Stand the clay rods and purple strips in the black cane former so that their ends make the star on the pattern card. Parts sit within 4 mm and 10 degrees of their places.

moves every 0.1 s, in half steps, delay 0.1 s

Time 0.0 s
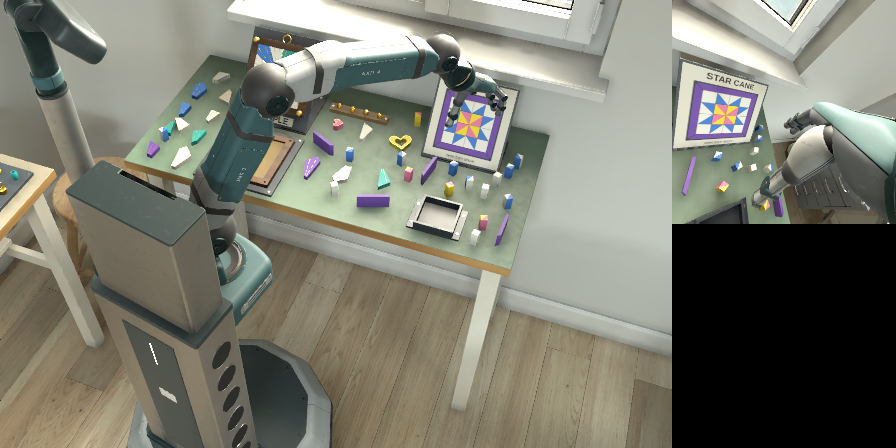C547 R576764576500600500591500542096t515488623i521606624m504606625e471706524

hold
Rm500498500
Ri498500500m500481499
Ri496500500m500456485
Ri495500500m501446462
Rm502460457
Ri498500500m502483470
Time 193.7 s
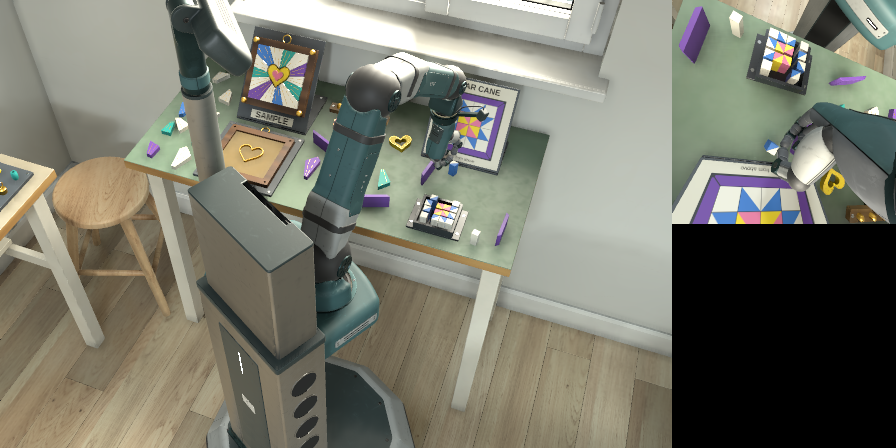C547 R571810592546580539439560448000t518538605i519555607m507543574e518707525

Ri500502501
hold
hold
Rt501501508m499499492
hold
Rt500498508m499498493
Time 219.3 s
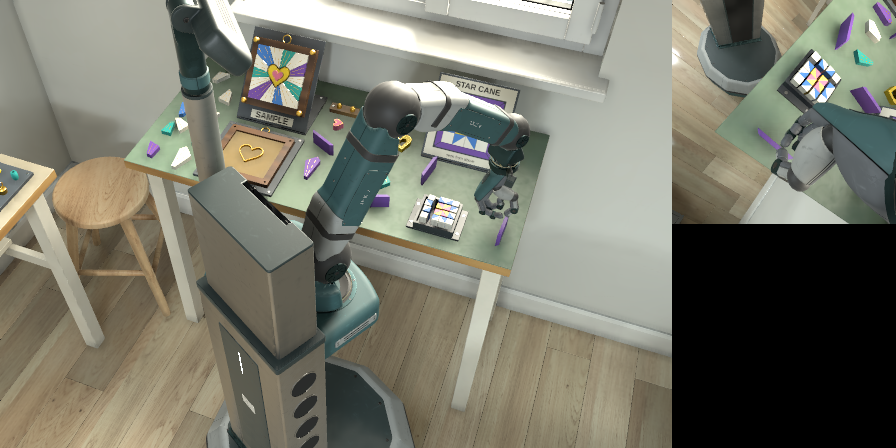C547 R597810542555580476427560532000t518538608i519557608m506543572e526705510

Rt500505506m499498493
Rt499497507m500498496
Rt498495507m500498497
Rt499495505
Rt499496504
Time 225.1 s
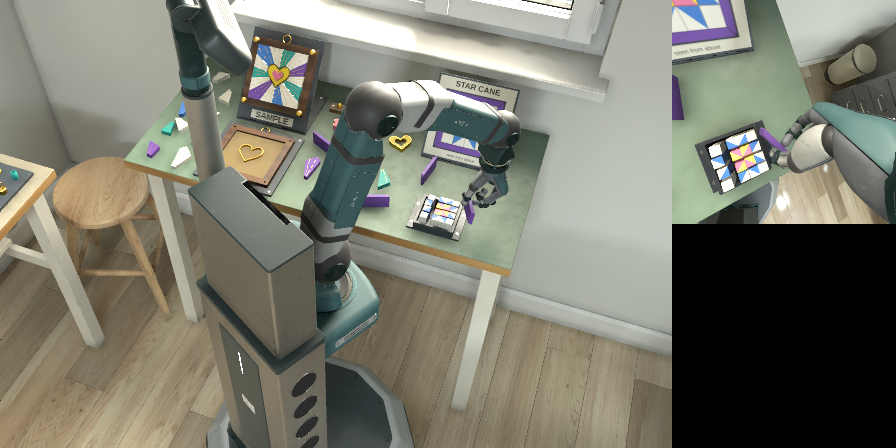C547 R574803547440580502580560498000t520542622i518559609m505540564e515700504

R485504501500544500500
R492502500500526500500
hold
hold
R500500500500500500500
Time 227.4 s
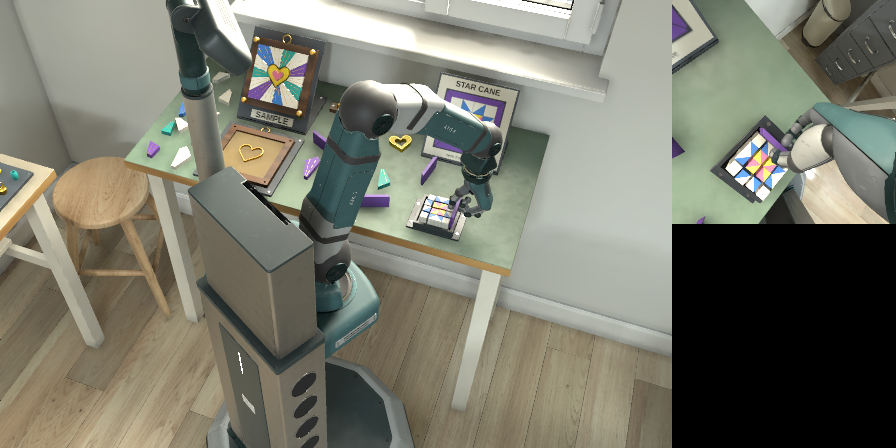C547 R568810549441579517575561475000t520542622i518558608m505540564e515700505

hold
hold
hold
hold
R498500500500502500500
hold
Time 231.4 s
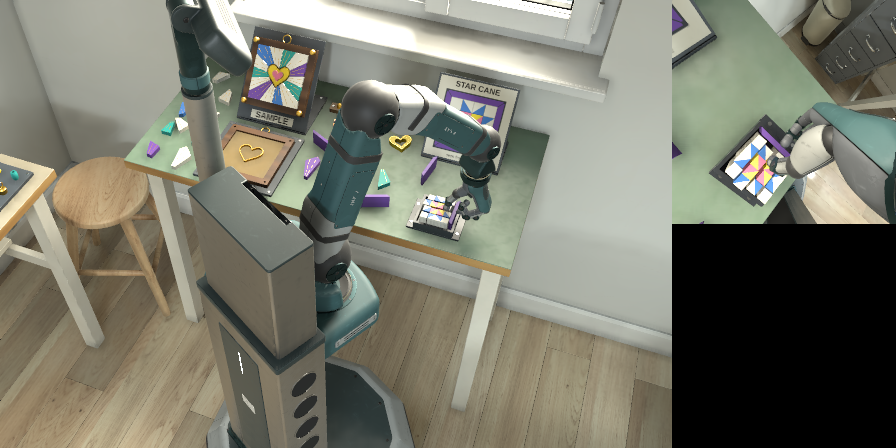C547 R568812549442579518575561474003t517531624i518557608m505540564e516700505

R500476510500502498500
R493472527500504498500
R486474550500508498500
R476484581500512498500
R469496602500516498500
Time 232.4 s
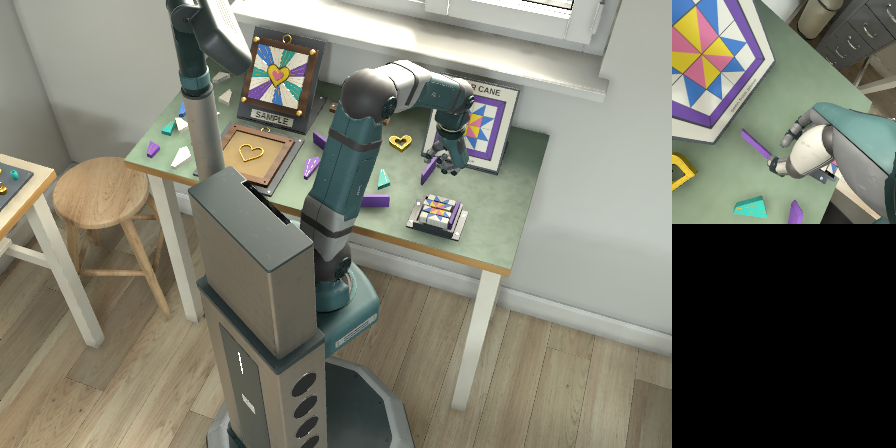C547 R558808584447580529569560461003t517531624i518557608m505540564e516703517

R492510523
R498506508
hold
hold
hold
hold
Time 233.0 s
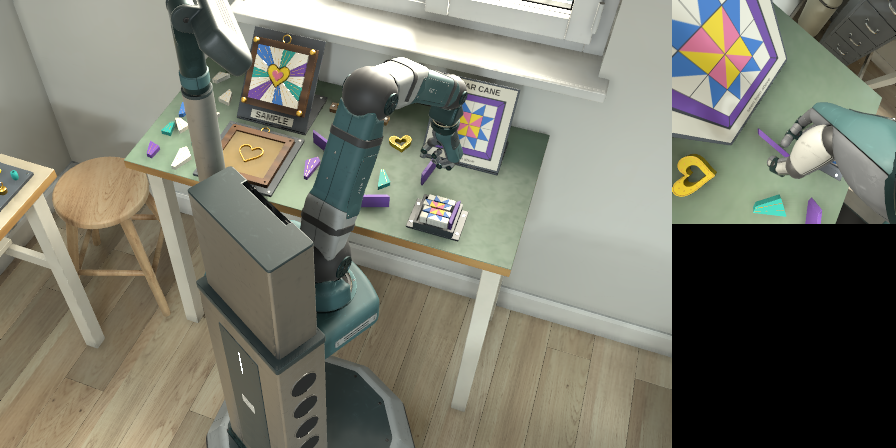C547 R557810589448580531569560460003t517531624i518557608m505540564e516705521

R500508500
R500516500
R500526502
R500532502
R498528501
R498518501
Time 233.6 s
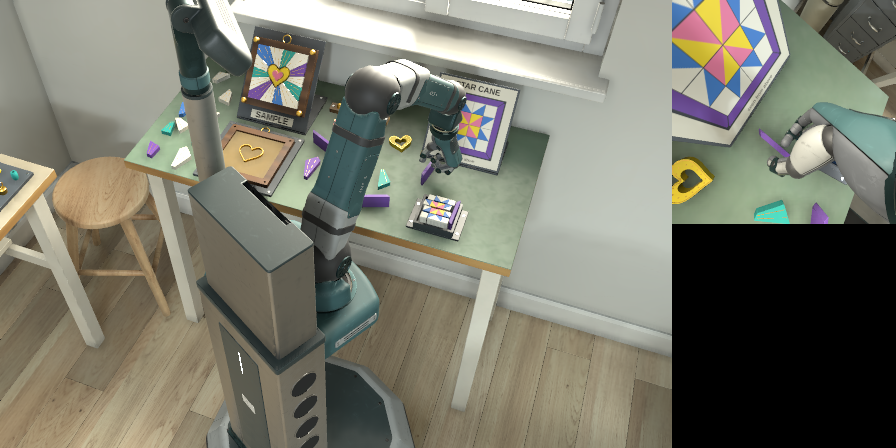C547 R557815589448580531569560460003t517531624i518557608m505540564e518706523

R498508501
hold
R498500500
hold
R500500500
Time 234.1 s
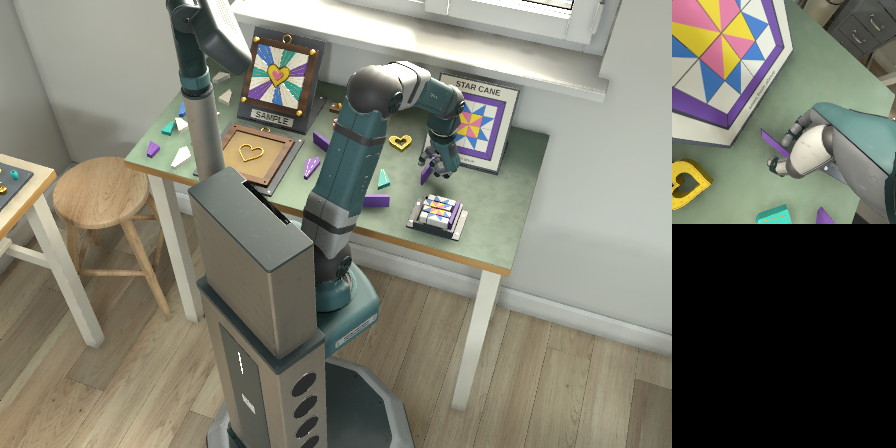C547 R556817590448580531569560460003t517531624i518557608m505540564e518707524

hold
Rt500497500
Rt500502500
Rt500507499
hold
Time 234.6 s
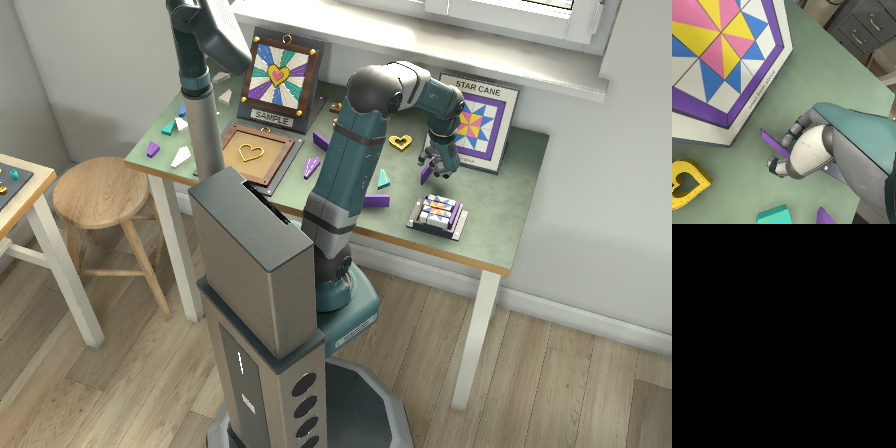C547 R556817590448580531569560460004t517530624i518557608m505540564e518707524

Rt500507499
Rt501507499
Rt501507498
Rt502507498
Rt502507498
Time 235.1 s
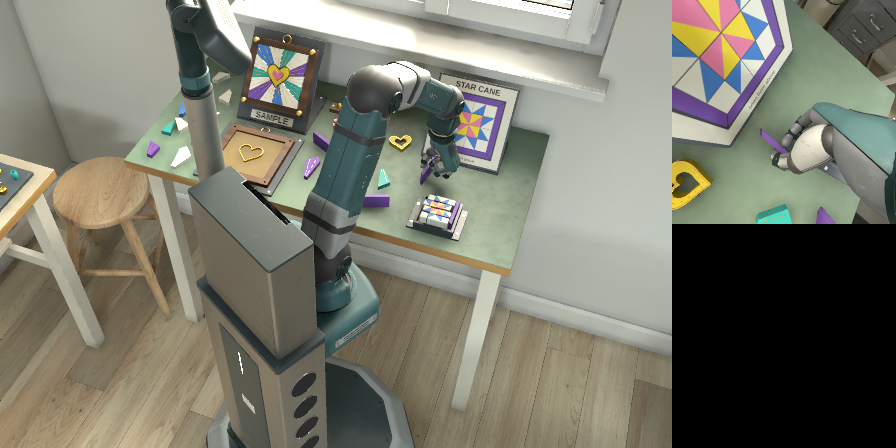C547 R556817590448580531569560460000t517540622i518557608m505540564e518707524

Rt501506499
hold
hold
R500498500
R500492500
R500478500
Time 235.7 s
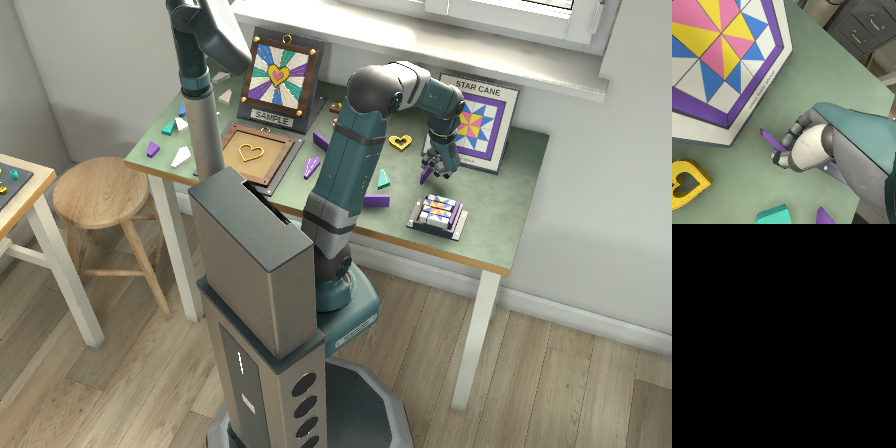C547 R556817590448580531569560460000t518541623i518558608m505540564e518706524

R500464500
R499452498500494500500
R499446496500482500500
R500454490500464500500
R500468484500444500500
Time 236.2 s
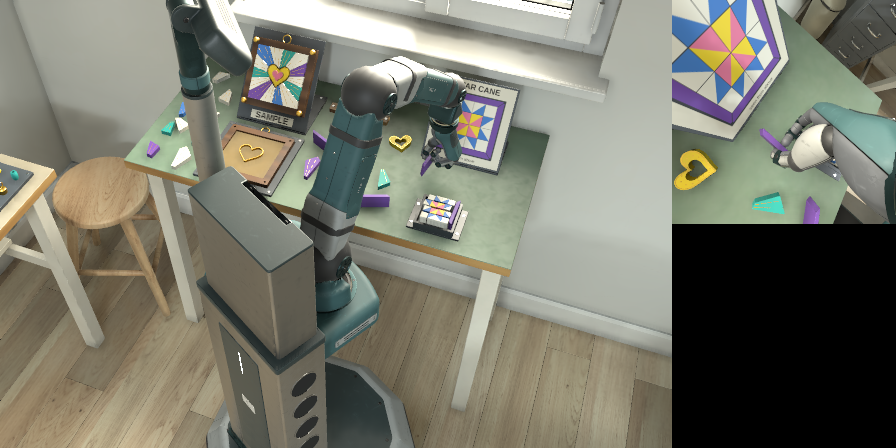C547 R556806589446580527572560466000t518542623i518559609m505540564e515704519

R499484479498424501500
R497494477498412501500
R498498475500406500500
R496500472500404500500
R494500474500404500500
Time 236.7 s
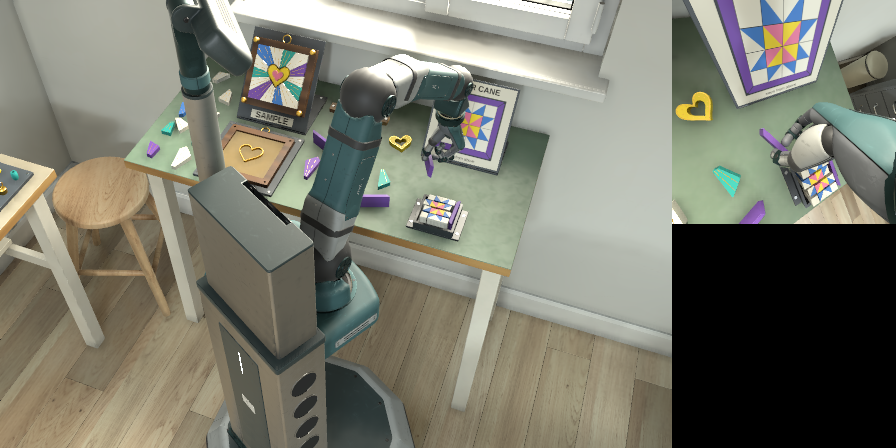C547 R555803581442580483577560523000t518542623i518559609m505540564e515703518

R492502473500404500500
R490500473500402500500
R488500472500402500500
R488500472500404500500
R489500470500404500500
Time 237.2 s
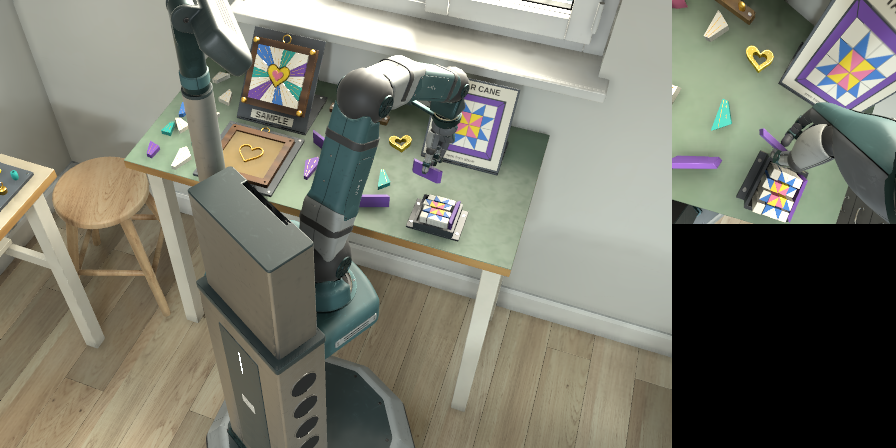C547 R554803573472580447538560570000t518542623i518559609m505540564e514703517

R487500468500404500500
R487500468500404500500
R487500468498404501500
R488500466498404501500
R486500466500404500500
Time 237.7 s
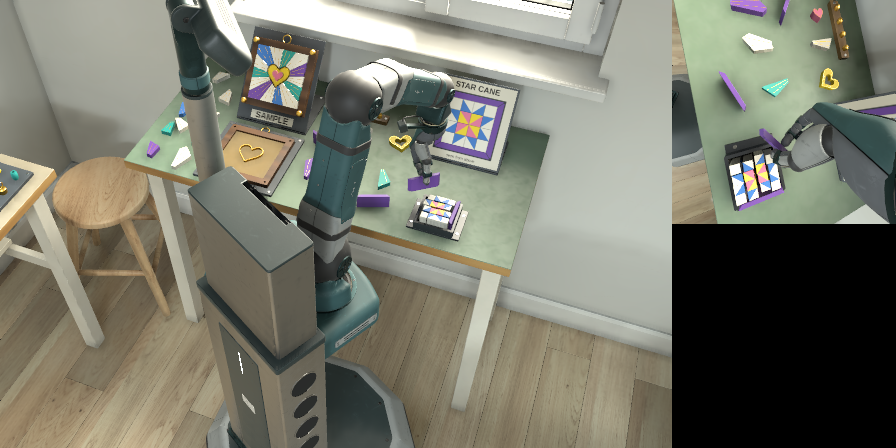C547 R553803565522580444471560575000t518542623i518559609m505540564e509700512

R486500464500406500500
R489502469500418500500
R494502474500436500500
R496502483500458502500
R498502491498476501500
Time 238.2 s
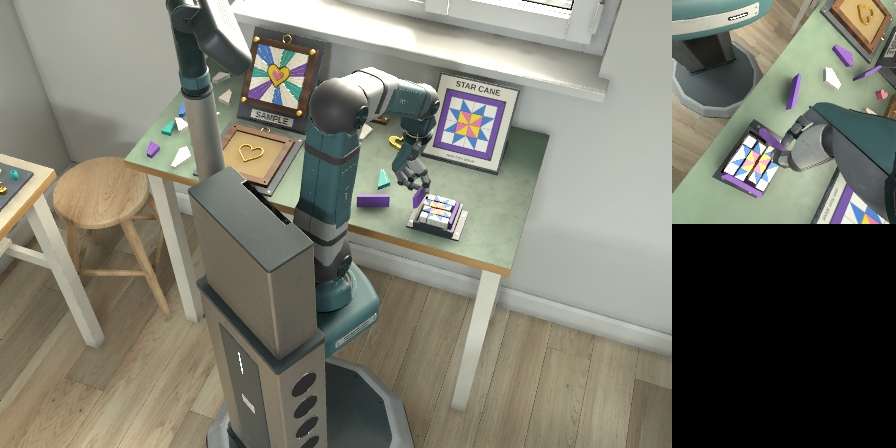C547 R551804558556580478427560531000t518542623i518559609m505540564e502697502

hold
R500502498500498500500
R500500498
hold
R500498502500500500500
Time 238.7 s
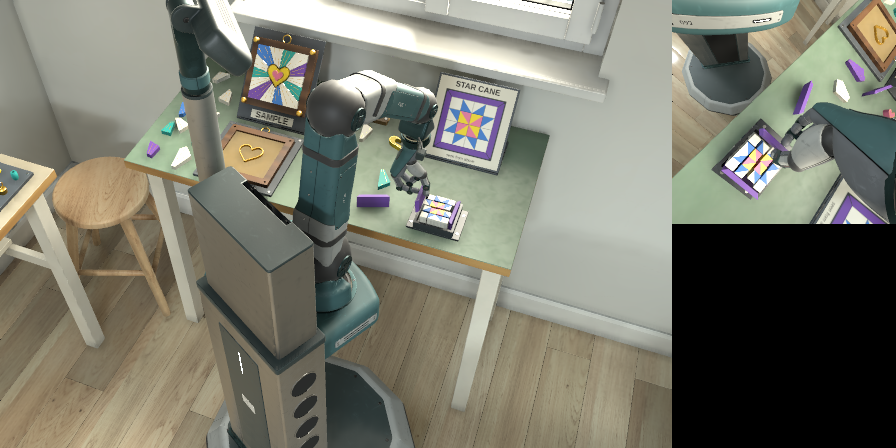C547 R551804557557580481424560525000t518542623i518559609m505540564e501697502

hold
R500500500
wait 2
R500504500
R500508500
R500516502
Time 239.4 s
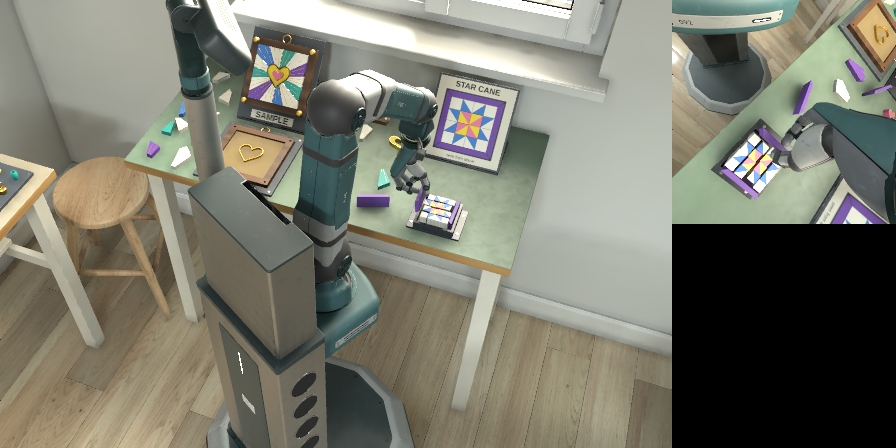C547 R551805557557580481424560525000t518542623i518559609m505540564e502698502

R500522502
R500524500500502500500
R502520499
R507510498
R509504496
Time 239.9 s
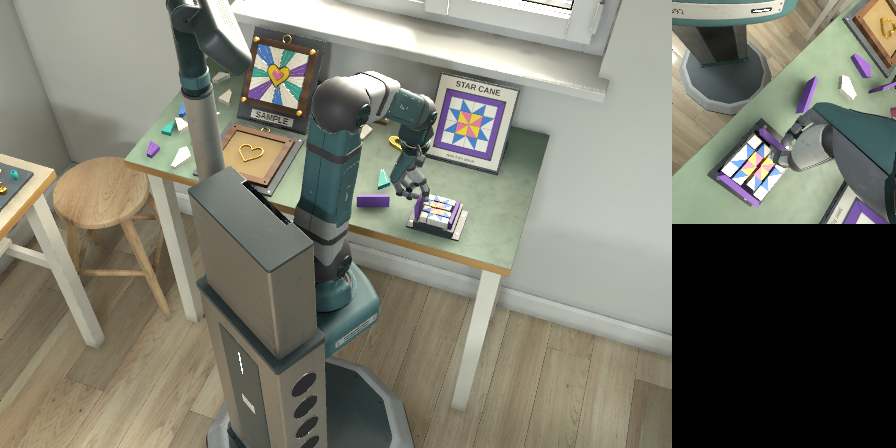C547 R551810557557580480425560526000t518542623i518559609m505540564e504698505

hold
R505500497
hold
hold
hold
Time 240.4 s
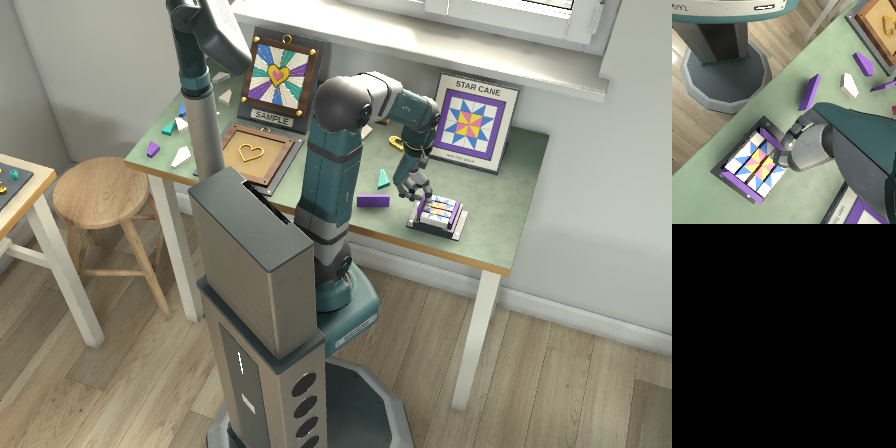C547 R553810557557580481425560526000t518542623i518559608m505540564e504698505

hold
R500500500
hold
hold
hold
R502500499
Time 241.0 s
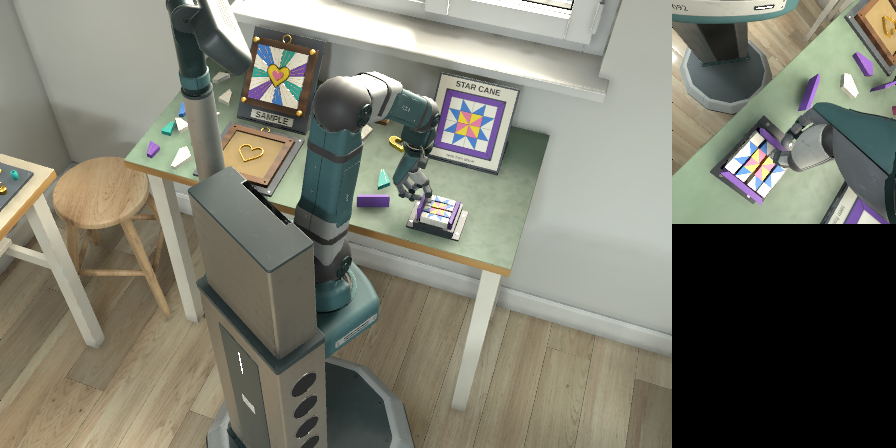C547 R553810557557580481425560526000t518542623i518559608m505540564e504698505

hold
R502502500
R502504500
R502508500
R500510498
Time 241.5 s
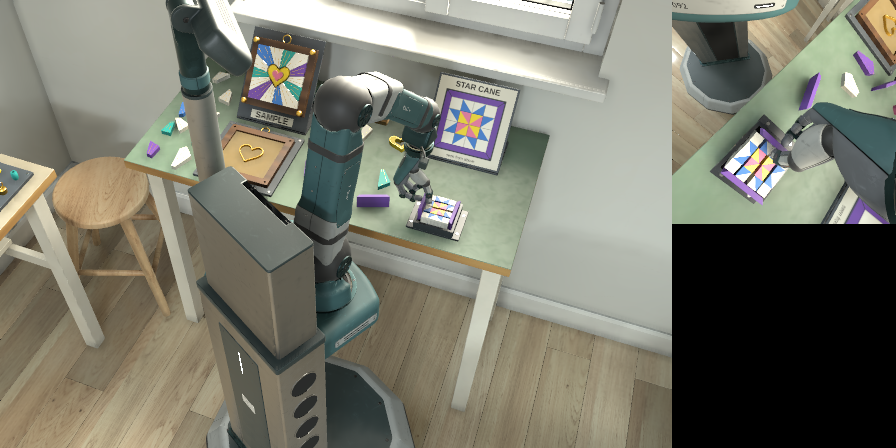C547 R553811557557580480425560526000t518542623i518559608m505540564e505698506

R500510500
R500506500
R500504500
Rt504504499
R500502500500502500500t504503499
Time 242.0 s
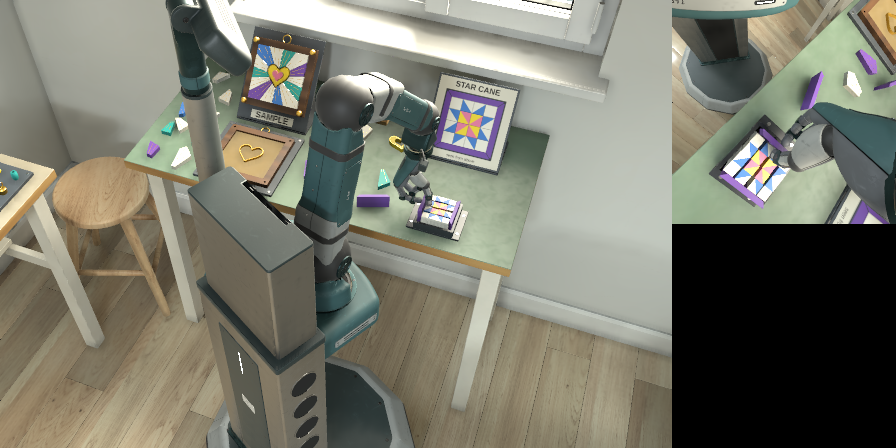C547 R553812557557580481425560526000t518541623i518558608m505540564e505698506

hold
hold
Rt503504499
Rt503496500i500500501
Rt504497499i500500501
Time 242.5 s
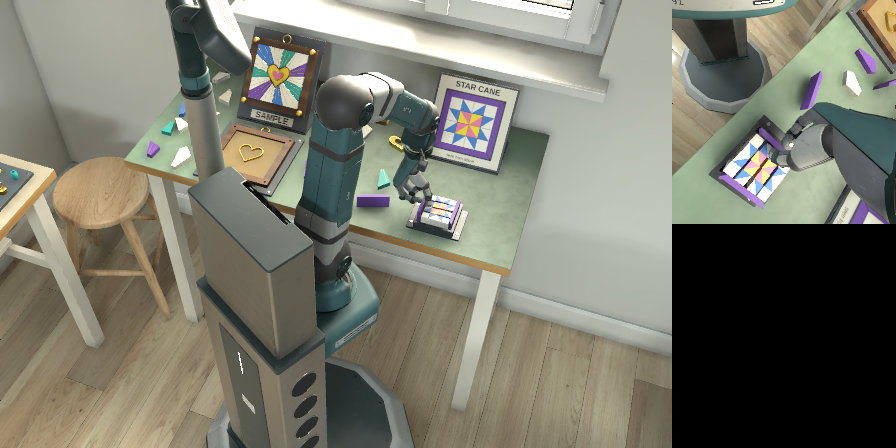C547 R553812557557580480425560527000t521541623i518558608m505540564e505698506

Rt504498499i500500499
Rt501497500i500500499
R500500500t496495501
Rt495497501
Rt496497500
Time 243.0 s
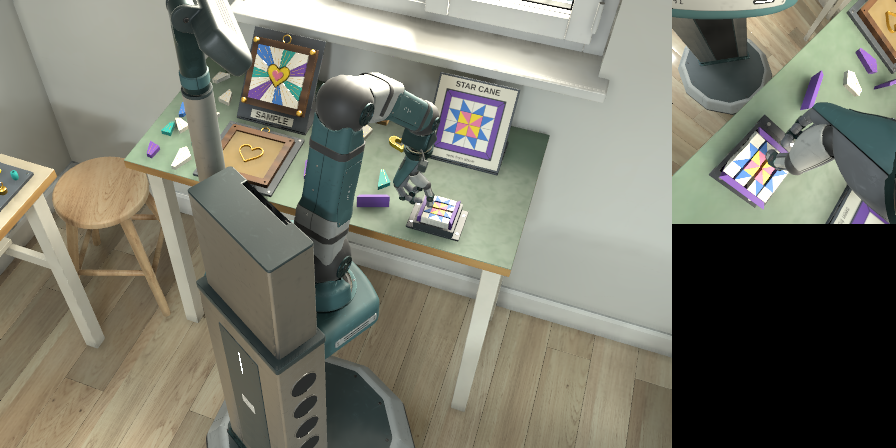C547 R553813557557580480425560527000t521535623i518558608m505540564e505699506

Rt498497500
Rt499497500
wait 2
R500498500
R500494500
R498486501t499500500
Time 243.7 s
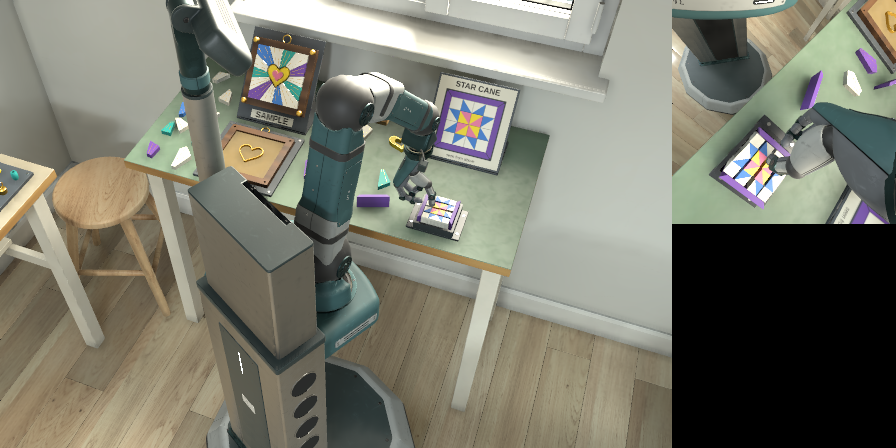C547 R553812557557580480425560527003t519531623i518558608m505540564e505699506

R495478505500502500500
R486474513500512500500
R475474527500526500500
R458482543500542500500
R445490556500556500500
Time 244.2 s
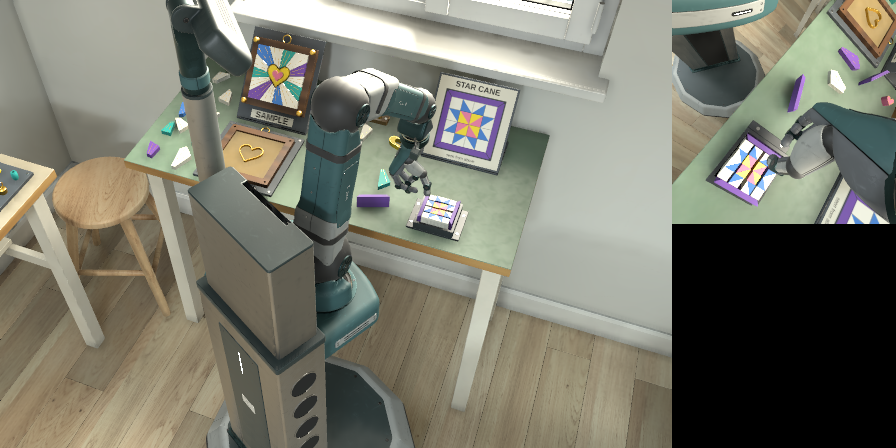C547 R547806562553580471431560540002t518532623i518558608m505540564e503698506

R439498565500566500500
R433502570500572500500
R431504572500574500500
R431504572500574500500
R431504570500572500500
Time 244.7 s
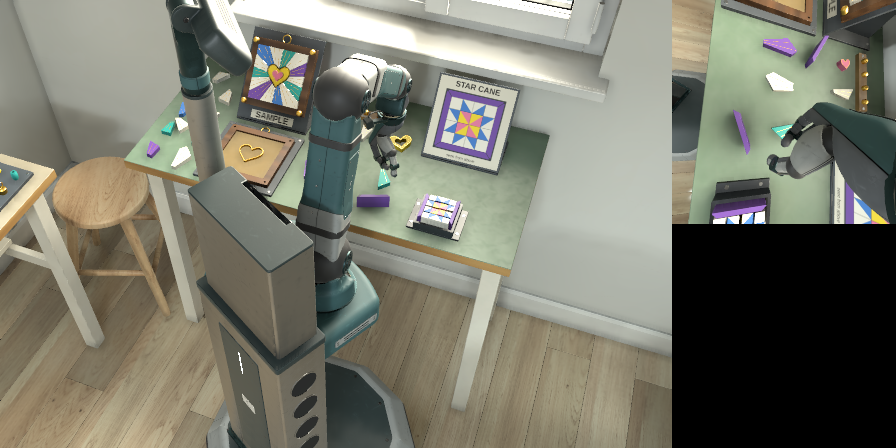C547 R529806579525580445467560573002t518532623i518558608m505540564e504701517

R431504570500574500500
R432504568502574500500
R432504568502574499500
R430502567502574500500
R430502567500572500500
